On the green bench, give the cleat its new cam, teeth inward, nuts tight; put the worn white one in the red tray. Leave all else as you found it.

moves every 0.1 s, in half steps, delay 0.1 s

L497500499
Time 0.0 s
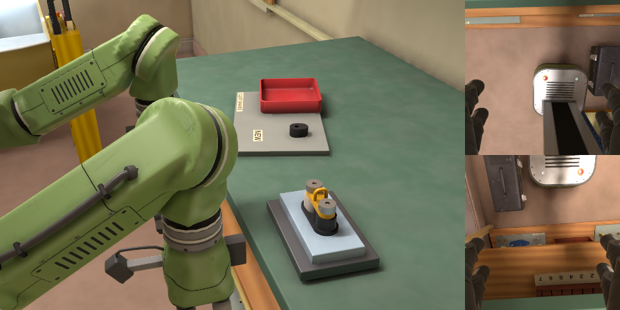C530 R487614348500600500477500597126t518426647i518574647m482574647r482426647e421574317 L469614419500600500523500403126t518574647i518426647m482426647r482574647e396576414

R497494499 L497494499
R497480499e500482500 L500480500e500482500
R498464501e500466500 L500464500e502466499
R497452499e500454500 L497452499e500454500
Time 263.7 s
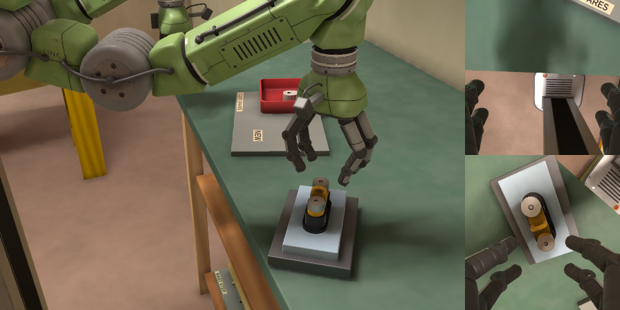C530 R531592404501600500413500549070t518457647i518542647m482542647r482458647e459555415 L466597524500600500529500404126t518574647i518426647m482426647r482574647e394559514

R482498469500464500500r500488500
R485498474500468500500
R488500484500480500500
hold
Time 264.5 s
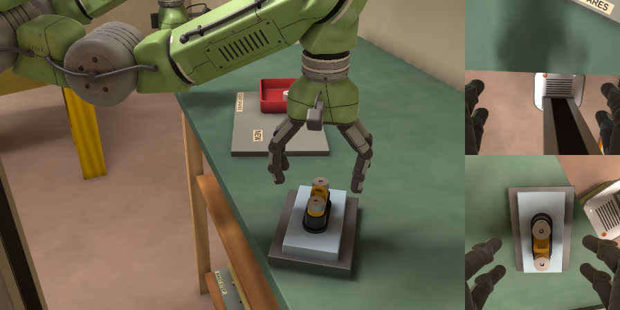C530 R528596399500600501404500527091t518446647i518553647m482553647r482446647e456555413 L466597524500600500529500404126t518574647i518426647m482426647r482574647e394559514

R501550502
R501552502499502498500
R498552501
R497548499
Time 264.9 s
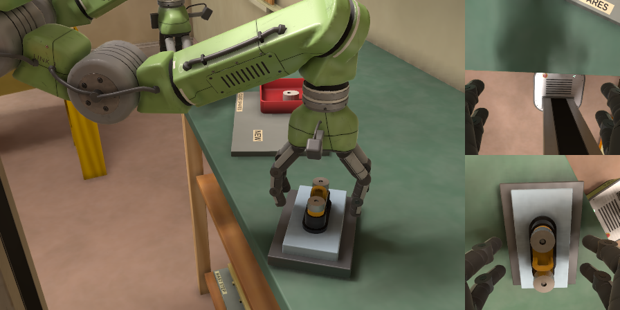C530 R529606399500600500404500528091t518446647i518553647m482553647r482446647e455563414 L466597524500600500529500404126t518574647i518426647m482426647r482574647e394559514

R497536499
R497524502
R498512501498500501500
Re494470501
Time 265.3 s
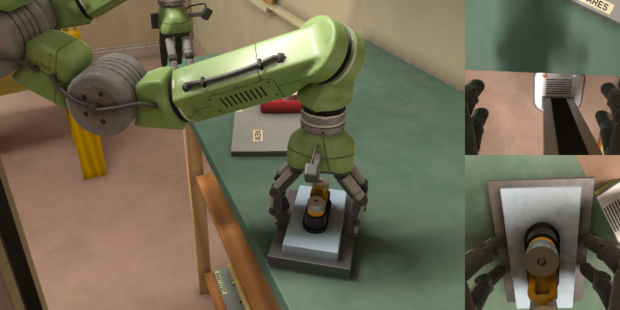C530 R529612399500600500404500529091t518446647i518553647m482553647r482446647e454566414 L466597524500600500529500404126t518574647i518426647m482426647r482574647e394559514

hold
Re493482500
hold
hold
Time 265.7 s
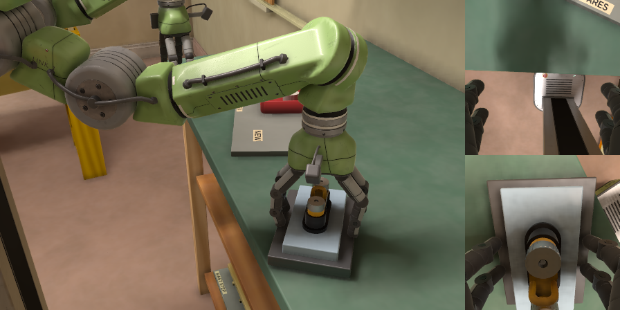C530 R529612399500600500404500528091t518447647i518553647m482553647r482446647e454563414 L466597524500600500529500404126t518574647i518426647m482426647r482574647e394559514

Rt500504500i500498500m500497500r500503500
Rt500506500i500492500m500492500r500509500
Ri500490500m500495500r500505500
Ri500496500m500495500r500505500
Ri500496500m500495500r500505500
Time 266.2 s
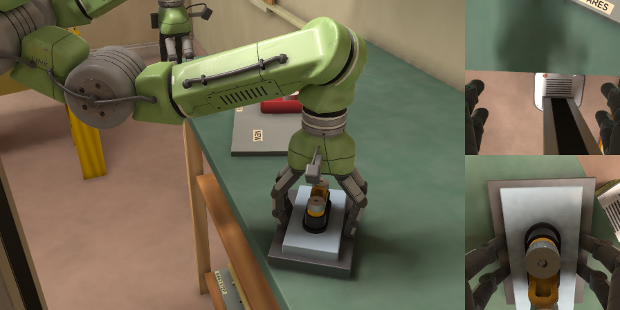C530 R529612399500600500404500528078t518452647i518546647m482548647r482452647e454563414 L466597524500600500529500404126t518574647i518426647m482426647r482574647e394559514

Ri500501500
Rt500502500m500499500r500503500
Rt500504500i500501500m500501500r500501500
Rr500501500
Rt500507499i500487499m500486499r500513499
Rt500518497i500469495m500468495r500531495
Rt500530494i500454488m500453487r500545487
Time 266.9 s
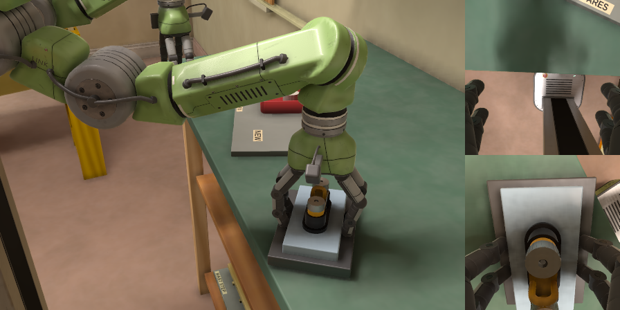C530 R529612399500600500404500528071t518457647i518544647m482544647r482457646e454563414 L466597524500600500529500404126t518574647i518426647m482426647r482574647e394559514

Rt500523496i500463492m500462491r500537491
Rt500516498i500474496m500472495r500528495
Rt500510499i500482498m500481498r500520498
Rt500506500i500488499m500486499r500514499
Rt500504500i500492500m500490500r500510500
Rt500502500i500495500m500493500r500507500
R497498499500490500500t500503500i500494500r500508500e498492501
R499498498500478500500t500506500i500489499m500487499r500513499e499488498 Le500500500
R499498498500474500500t500509499i500484498m500483498r500518497
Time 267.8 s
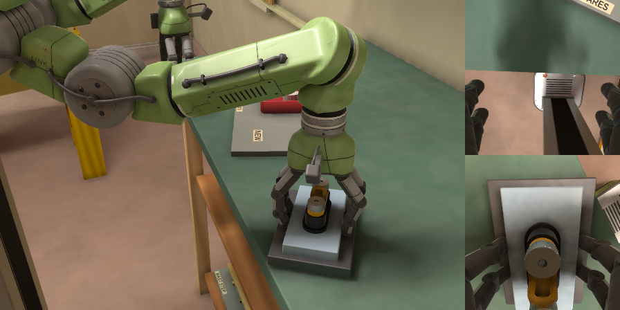C530 R529612399500600500403500524074t519456647i518545647m482545647r482456647e454561414 L466597524500600500529500404126t518574647i518426647m482426647r482574647e394559514

R499498498500472500500t500510499i500482498m500482498r500520497
R499498498500472500500i500484499m500483498r500519498
R499498498500472500500t500507500i500487499m500486499r500515499
R496498498500472500500t500505500i500489500m500489499r500513499
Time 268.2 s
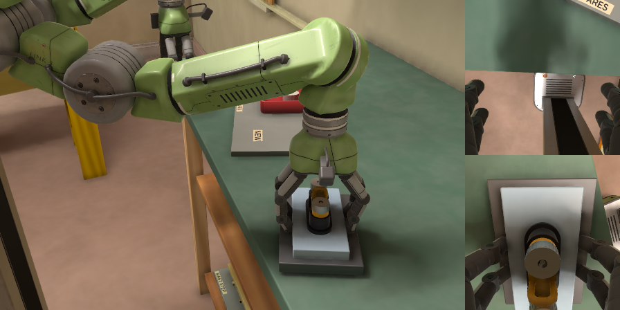C530 R529612399500600500400500501072t519456647i518545647m482544647r482456647e454561414 L466597524500600500529500404126t518574647i518426647m482426647r482574647e394559514

R496498498500472500500t500504500i500491500m500491500r500511500
R499498498500474500500t500504500i500492500
R499498498500474500500t500506500i500489499m500489499r500513499
Rt500508499i500486498m500486498r500517498
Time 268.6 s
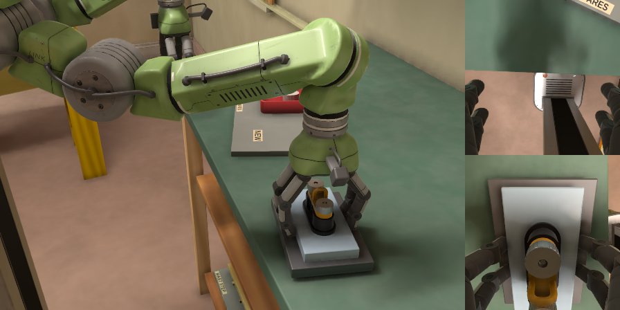C530 R529612398500600500401500484073t519456647i518545647m482544647r482456647e454560414 L466597524500600500529500404126t518574647i518426647m482426647r482574647e394559514

R498498501500494500500t500509499i500484498m500484498r500519497
R498498501r500518498
Rt500507499i500486499m500486498r500516498
Rt500504500i500491500m500490500r500511500
